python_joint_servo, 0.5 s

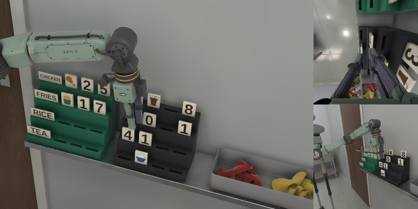R joints -39 109 86 65 -105 -94 8, 869 35 935, 13 -4 -99, 59 80 4, 16. Torso joints 556. Camera 553 -966 1782, 29 75 -60, 95 -32 6
arm.servo_j([-0.675, 1.911, 1.502, 1.134, -1.830, -1.632, 0.140])
arm.gripper.move(0.016)
torso.move(0.556)

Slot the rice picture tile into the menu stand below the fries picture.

arm.servo_j([-0.502, 1.801, 1.620, 0.997, -1.752, -1.648, 0.134])
